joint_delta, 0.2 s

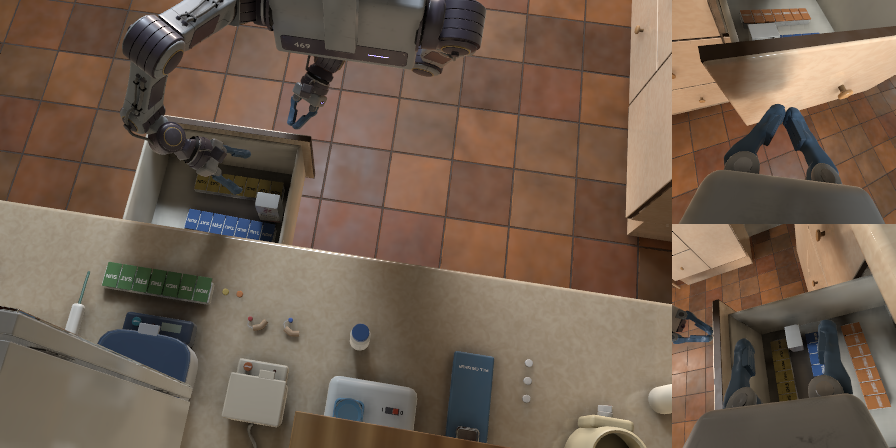R joints 125 15 -26 115 -63 -24 80, 322 -188 257, 1 76 -65, 100 0 1, 72. L joints -19 -4 83 101 -80 22 -27, 134 -110 155, 73 -36 -58, -47 -88 -4, 0. Torso joints 666. Base. Camera 857 136 1602, -32 -7 -95, -17 98 -1

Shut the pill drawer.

R527510480498491465511500 L500500500500499500499501 B500500500
